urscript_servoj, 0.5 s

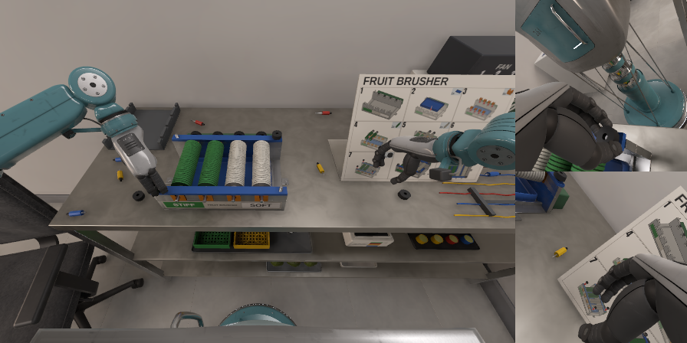R joints 63 81 -65 120 64 -51 28, 464 -339 954, 0 0 -100, 96 29 0, 42, tips 15 18 124, 24 76 125, 6 75 125. L joints 73 51 -64 93 113 -100 -92, 413 247 964, 0 0 -100, 72 69 0, 19, tips 20 -30 124, 24 -64 125, 6 -63 125. Torso joints 309. Base. Head 0 52. Camera 144 0 1357, 62 0 -78, 0 -100 0
servoj([1.1068, 1.4094, -1.1381, 2.0964, 1.1223, -0.8943, 0.4941]) # right
rq_move(142) # right
set_thumb([0.015, 0.018, 0.124]) # right
set_index([0.024, 0.076, 0.125]) # right
set_middle([0.006, 0.075, 0.125]) # right
servoj([1.2720, 0.8846, -1.1204, 1.6238, 1.9641, -1.7534, -1.6129]) # left
rq_move(205) # left
set_thumb([0.020, -0.030, 0.124]) # left
set_index([0.024, -0.064, 0.125]) # left
set_middle([0.006, -0.063, 0.125]) # left
set_torso([0.309])
set_base([0.000, 0.000, 0.0000])
set_head([-0.0015, 0.9009])

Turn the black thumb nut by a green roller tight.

servoj([1.1064, 1.4106, -1.1382, 2.0975, 1.1221, -0.8935, 0.4946]) # right
rq_move(143) # right
set_index([0.024, 0.075, 0.125]) # right
set_middle([0.006, 0.076, 0.126]) # right
servoj([1.2858, 0.8465, -1.1316, 1.6003, 1.9510, -1.8258, -1.6995]) # left
rq_move(245) # left
set_thumb([0.011, -0.061, 0.111]) # left
set_index([0.022, -0.048, 0.120]) # left
set_middle([0.006, -0.051, 0.119]) # left
set_base([0.000, 0.000, -0.0003])
